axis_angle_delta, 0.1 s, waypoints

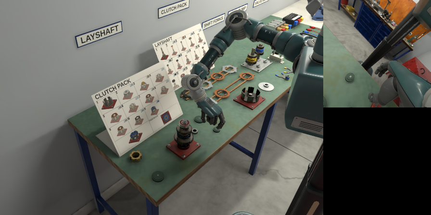R 376 -79 103, -2 0 -100, -100 8 2, 55, tips 15 12 124, 23 82 125, 6 82 125, -10 40 66, -21 39 60. Base. Camera 161 845 930, 35 -70 -62, -90 -44 -1

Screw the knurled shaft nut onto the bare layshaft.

position: 7.1 -1.0 -5.3; rotation: -0.01 -0.03 -1.00 13.2; gripper: 5.5; thumb: 0.0 0.0 0.0; index: 0.0 0.1 0.0; middle: 0.0 0.0 0.0; ring: 0.0 0.0 -0.1; little: -0.1 -0.1 -0.1
base: 0.0 0.0 0.0
